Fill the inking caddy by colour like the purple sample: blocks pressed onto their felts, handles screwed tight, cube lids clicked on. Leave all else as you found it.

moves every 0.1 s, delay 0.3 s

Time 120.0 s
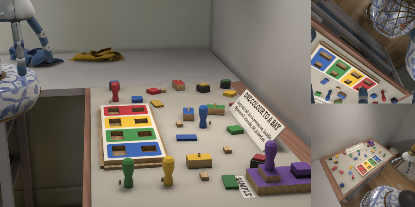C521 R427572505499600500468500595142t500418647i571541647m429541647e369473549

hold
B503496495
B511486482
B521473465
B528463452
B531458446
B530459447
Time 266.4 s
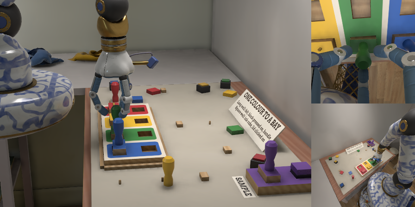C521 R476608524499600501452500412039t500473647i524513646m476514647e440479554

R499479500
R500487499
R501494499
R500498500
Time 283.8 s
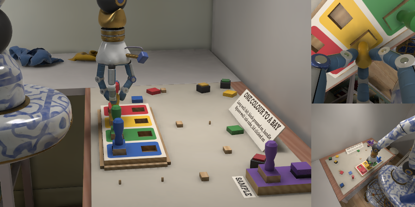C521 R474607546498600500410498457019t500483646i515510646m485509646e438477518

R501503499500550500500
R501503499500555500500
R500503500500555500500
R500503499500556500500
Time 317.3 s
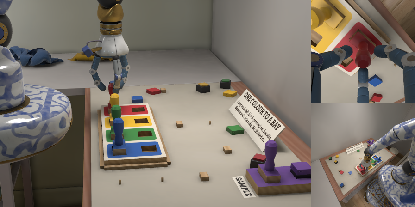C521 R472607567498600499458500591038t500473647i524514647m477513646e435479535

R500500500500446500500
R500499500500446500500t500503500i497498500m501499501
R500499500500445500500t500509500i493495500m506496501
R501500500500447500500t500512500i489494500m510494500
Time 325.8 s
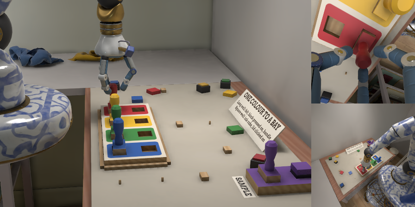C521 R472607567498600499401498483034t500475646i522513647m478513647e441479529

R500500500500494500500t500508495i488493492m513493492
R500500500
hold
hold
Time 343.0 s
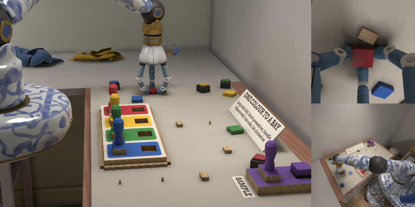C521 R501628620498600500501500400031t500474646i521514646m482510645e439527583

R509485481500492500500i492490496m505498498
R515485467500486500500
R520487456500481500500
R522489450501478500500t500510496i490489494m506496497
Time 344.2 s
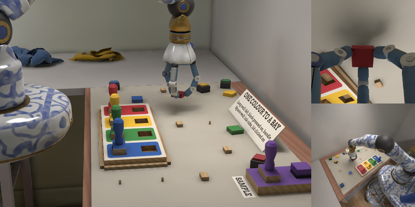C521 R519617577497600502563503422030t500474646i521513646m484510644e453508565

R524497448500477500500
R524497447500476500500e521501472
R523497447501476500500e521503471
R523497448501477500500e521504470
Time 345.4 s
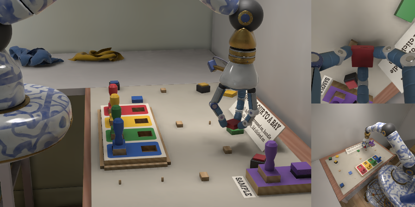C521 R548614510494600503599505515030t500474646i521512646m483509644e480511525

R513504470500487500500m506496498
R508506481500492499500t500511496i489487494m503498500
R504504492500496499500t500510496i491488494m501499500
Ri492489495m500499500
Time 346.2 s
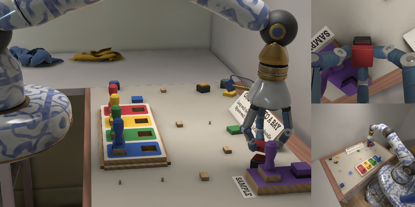C521 R557617487494600504587504548032t500473646i521512646m482510645e488524506

R499502500500499500500
R499505500500498500500
R499508499499498499500
R499510499
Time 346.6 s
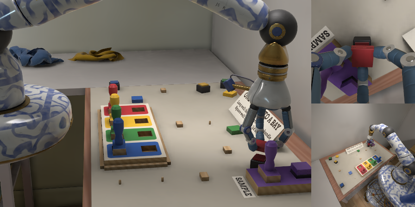C521 R557617487494600504588503548032t500474646i521512646m482510645e488524506

R500510500
R500509500
R500507500
R500506500
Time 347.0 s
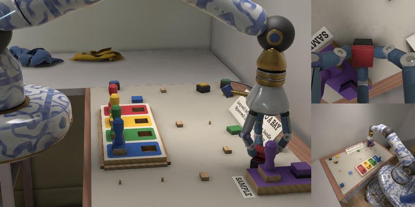C521 R557620487495600503586503550032t500474646i521512646m482510645e488525507

R500506500
R500508500t500512495i490488494m503498499
R500509500t501513495i488487493m504497498
R501510500i487486493m506496498
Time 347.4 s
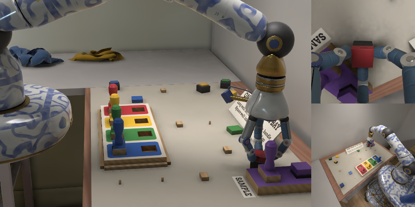C521 R557623487495600503587503550031t500474646i521512646m482510644e488526507

hold
R500509501t500512496i486492494m510495495
hold
hold
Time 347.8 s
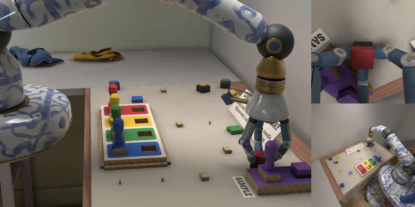C521 R557624487495600503587503550030t500474646i521512645m483509644e489527506

R500502501
R499494502500499500500
R492486509500498500500
R484478518500496500500t500510497i489491495m507496497
R475479528500494500500t500507497i491492496m505498498
R469485536500492500500t500508497i490492496m506497498
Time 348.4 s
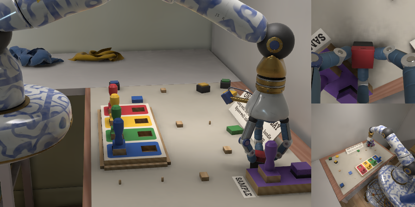C521 R557623487494600503586503551030t500474646i520514645m483509644e488526507

R466488540500491500500t500510496i488491495m508496496
R466490540500491500500t500511496i487490494m510495495
R466493539500491501500t500512496i486489493e477474522
R466494540500491501500e477478522
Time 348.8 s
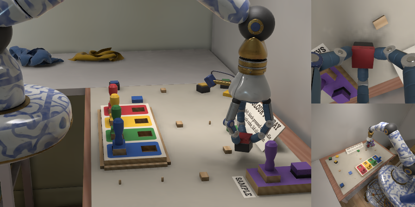C521 R548615499495600502582503558031t500474646i520514645m483510644e481511514

R466495541500491501500
R466495541500492501500t500509497i489490495m508496497
R466496540500492501500t500511496i487489494m509495496
R466497540500491501500i486489493m510495495
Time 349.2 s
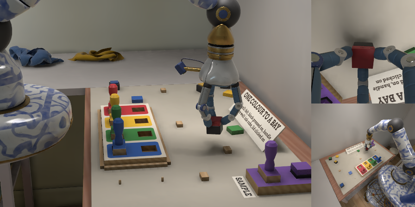C521 R533612516495600501573503568030t500475646i520514645m483510644e471499523

R466498541501491501500t500508497i491492496m506498498
R465498541501491500500
R465499541500491500500
R466500540500491501500
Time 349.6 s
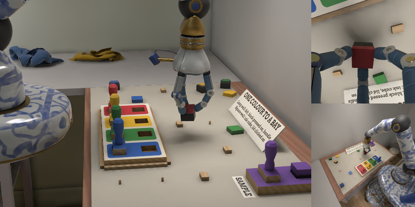C521 R519610533495600500564503577030t500474646i520514646m483510644e461492530

R466502541500491501500
R466503540500491501500
R469505537500492500500
R474508531500493501500e490501516
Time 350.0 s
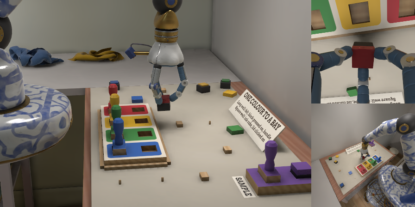C521 R504609551495600499553503585031t500474646i520514646m483510645e452487536

R482509521501495501500
R490509512
R496505505
R499502501
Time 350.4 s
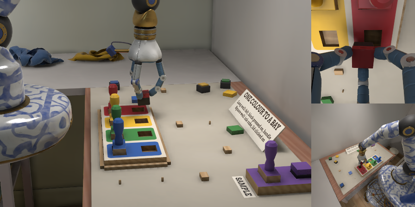C521 R492612566495600498542504591031t500474646i520514646m483510645e447487542

hold
hold
hold
R500501500500499501500
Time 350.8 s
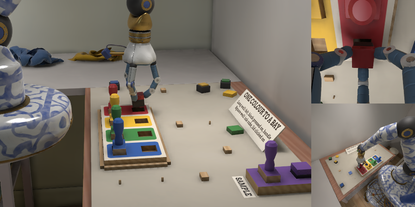C521 R489614569494600499540503591031t500474646i520514646m483510645e447488544

R501503500499498504500
R502505499499498506500
R502505499500499505500
R501505499
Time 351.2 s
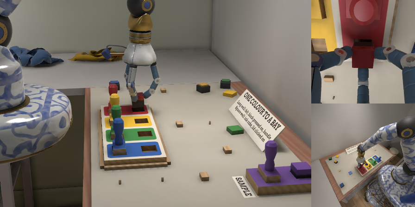C521 R489615569493600499539504592031t500474646i520514646m483510645e447488544

R501505500
R500506500
R500505500
R500505500t500507497i490491495
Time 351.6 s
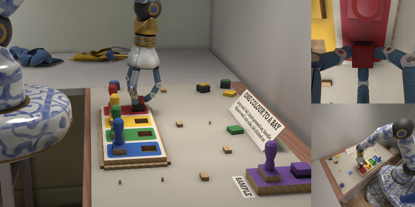C521 R489617569487599498538506592031t500474646i520514646m483510645e451491545

R500505500
R500505500
R500504500t500504499i495495498m503499499
Rt500501500i499500500m501500500
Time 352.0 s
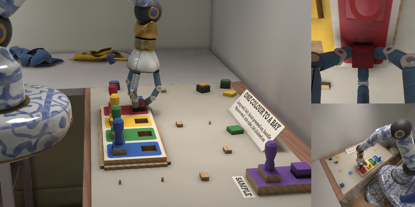C521 R489619569488599498538506592031t500474646i520514646m483510645e452492546

R500499500t500499500i501501500m499500500
Rt500499500i501501500m498501500
Rt500498500i501501500m498501500
Rt500497500i502501500m498502500
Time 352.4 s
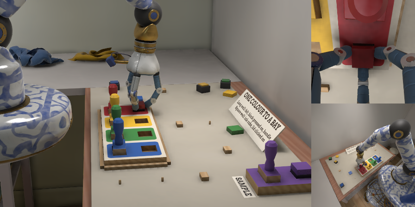C521 R489621569488599498538506592033t500473646i521515646m482510645e453493546

Rt500497500i503501500m497502500
Rm495503501
R500498500i503500500m495503501
R500492500m495503501
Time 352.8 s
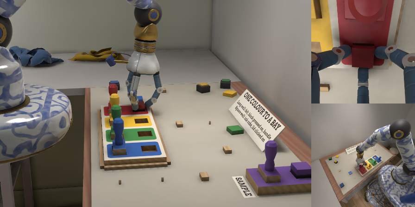C521 R489620569488599498538506592038t500470646i523516646m480512645e453493546

R499485504
R498481518500501499500i501500500
R497483534500502497500t500497500i503501500m496502501
R497491548500502495500
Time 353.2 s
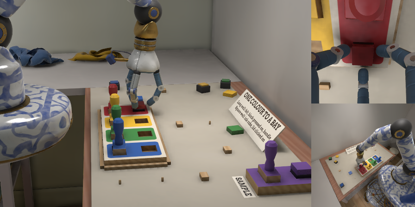C521 R490618569488599498538506592044t500469646i526516646m475515646e452492546

R497502553501503495500
R497511551501503495500
R497515543501502496500e494519529
R498515529501501497500
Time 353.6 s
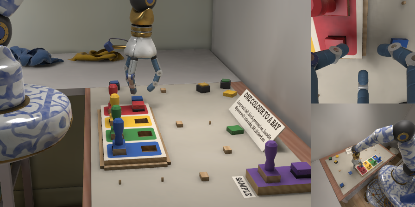C521 R489613585493600498541505591050t500467646i528517646m471517647e447491550

R499513515501501498500
R501508505
hold
hold
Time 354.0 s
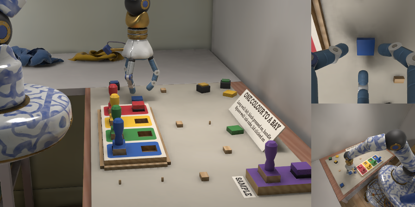C521 R488619600497600499543502590052t500466646i529517646m471517647e445499561

hold
hold
R500502500
R500505499
R500510499
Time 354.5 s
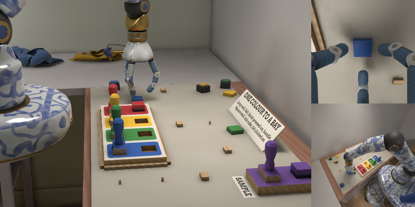C521 R489621601498600499544502590052t500466646i529517646m471517647e446500563

R500514499t500502500i498499500m502498500
R500513500i497498499m504498499
R500509500t500507498i491495497m509495497
R500505500t500501500i499499500m502499500
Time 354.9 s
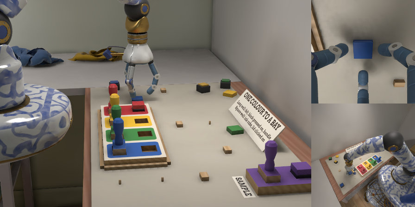C521 R488623601498600499544502590052t500466646i529517646m471517647e446501563

Rt500505499i495497499m506496499
Rt500498501i503502502m497502502
Rm497502501
Ri504502501
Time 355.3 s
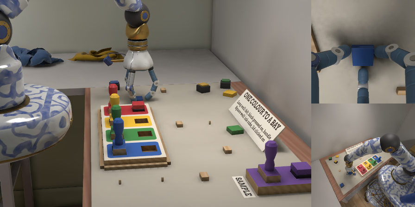C521 R488627601498600499544502590040t500471645i524514645m477514645e448504565

Rt500502500i499499500m502499500
Rt500508500i493495500m509495500
Rt500511500i490494500
Rt500503499i496497498m504498498
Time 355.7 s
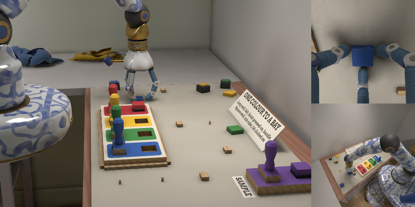C521 R488627601498600499544502590044t500469646i526515646m474515647e448504565

Rt500506497i491494495m507496496
Rt500511494i485490491m512493492
Rm511494494
Rt500507497i492493496m505498498
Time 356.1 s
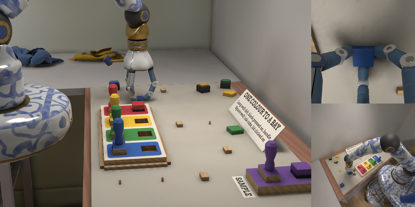C521 R488627601498600499544502590034t500474647i523514648m481511647e448504564

hold
Ri492492496
hold
R500499500
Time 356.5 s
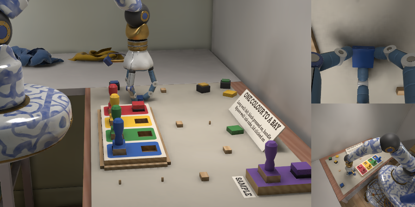C521 R488627601498600499544502590031t500475646i521514646m482510644e448504565

R500494500
R499488502
R493483510500499500500i493491496
R486481521500499501500
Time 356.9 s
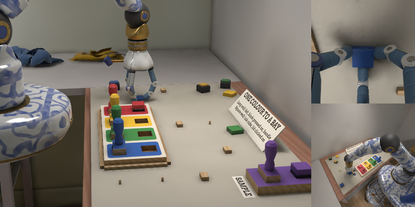C521 R488627601498600499544502590032t500474646i521514646m482510645e448504564

R480480531500499502500
R477482537500498502500
R475485540500498502500m504498499
R474489540500498502500
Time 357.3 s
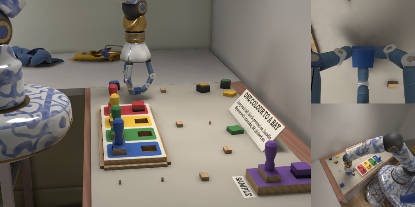C521 R486621606498600499543502590032t500474646i522513646m482510645e444501564

R476493537500499502500
R480498531500499502500t500508497i491491496
R487503521i492491496m503498498
R492506512
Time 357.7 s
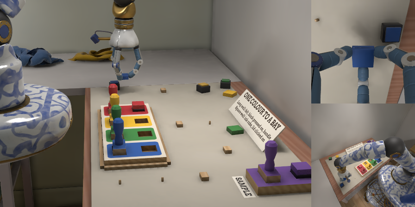C521 R476614622495600499541503591032t500474646i522513646m482510645e439503569

R497504505
hold
hold
hold
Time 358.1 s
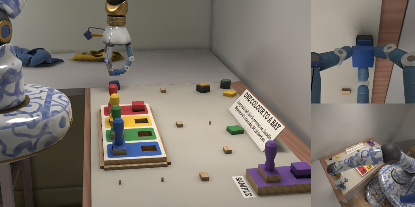C521 R470615632493600498540504592032t500474646i522513646m482510645e437508574

R500502500
R500505500500499500500
R499509499m502498500
R499512499
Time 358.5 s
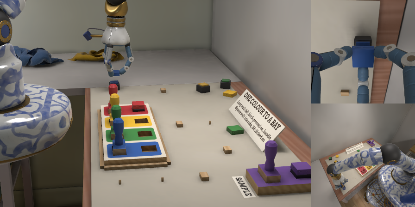C521 R470615632493600499540504592032t500474646i522513646m482510644e437508574

R500512499499500500500
R500510500
R500507500
R500506500
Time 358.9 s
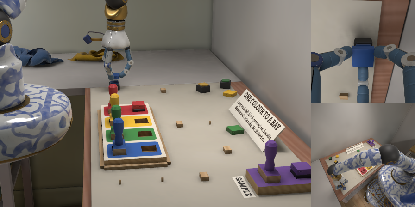C521 R469619632493600499539504592032t500474646i522513646m482510645e438510575

R500506500
R500507500t500509496i491490495m503498498
R500509500t500510496i490489494m505498498
R500510500t500512496i488488494m506497498
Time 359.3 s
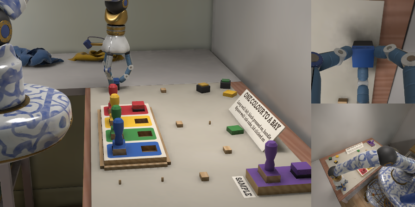C521 R469622632493600498539505592032t500474646i522513646m482510645e438512576

Rt500512495i488488494m506497498
Rt500511497i486493495m510495496
hold
hold
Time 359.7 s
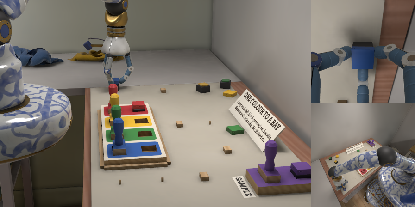C521 R469623632493600498539505592031t500474645i522512644m483509644e439513577

R500500500
R500491499500500500500
R501476496e494485492
R502462490t500508497i489492495m508495496e492476486
R504457478t500506497i492493496m506497497e494468478
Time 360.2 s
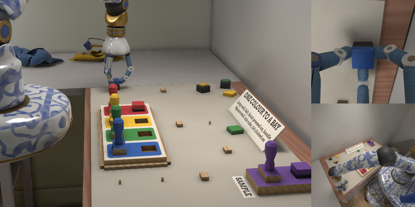C521 R469623632493600498539505592031t500474645i521513645m483510644e439513577

R508459467t500507497i490492495m508496496e496465472
R510465459t500509496i488491494m509495495e497466469
R511471454t500511496i487490494m511495495e497469467
R511477450500501501500e498472466
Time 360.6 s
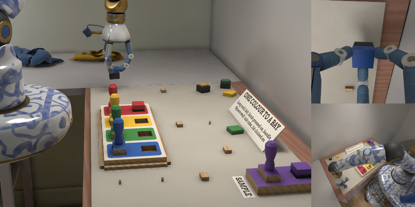C521 R470610628493600498539504592031t500474646i521514645m483510644e436503571

R512482448
R513485446
R513488446
R513492446
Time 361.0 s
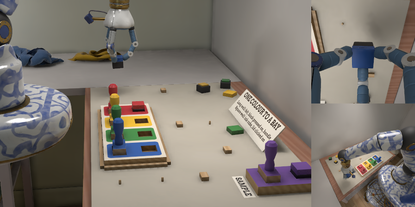C521 R474597609493600499539503592031t500474646i521513645m483510644e435490556

R512494445
R513496444
R513497445
R513500445499501500500
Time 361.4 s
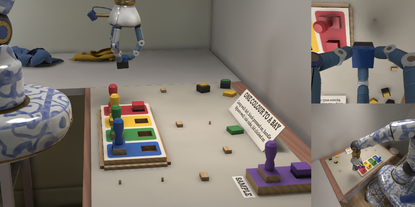C521 R479592587493600500539503592031t500474646i522513645m483510644e433481542

R512502445
R513503445
R513505446
R512507447
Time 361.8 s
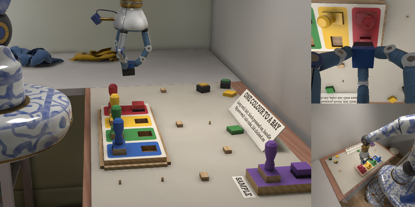C521 R484591563493600500540503592031t500474646i522513645m483510644e432477531

R512510446
R512513446e512503494
R512515448e516505496
R512519451
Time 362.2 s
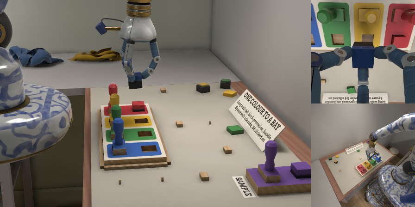C521 R489593540493600500540503592031t500474646i522513645m483510644e434476524

R512524453
R510530460
R507532469
R504527482
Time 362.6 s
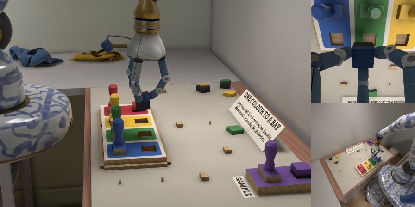C521 R493599518492600500540503592031t500474646i522513645m483510644e441478521

R502520493
R500510498
R500503500t500506498i491493496m505498498
hold
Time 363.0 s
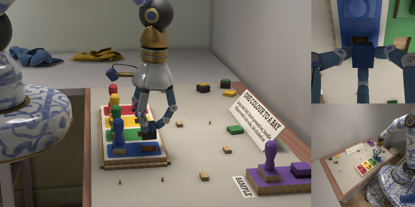C521 R496612505492600500540503591031t500474646i522513645m483510644e453483518

hold
hold
hold
R500501499499501501500
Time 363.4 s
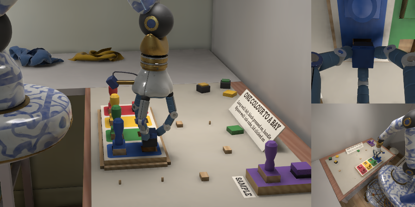C521 R496615504493600500540503591031t500474646i522513645m483510644e455485518

R500504499498501503500
R501505499498501503500
R501505499499500502500
R500505499
R500505500
